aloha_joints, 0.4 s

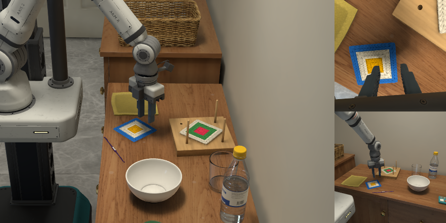R joints -74 23 117 0 39 121, 188 444 866, 0 1 -100, 74 67 1, 35. Torso joints 426. Camera 1660 408 1773, -85 6 -52, 5 100 4
[-1.288, 0.409, 2.036, 0.003, 0.686, 2.116, 0.32, 0.426]

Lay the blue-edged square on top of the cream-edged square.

[-1.264, 0.494, 2.073, 0.005, 0.567, 2.099, 0.32, 0.426]
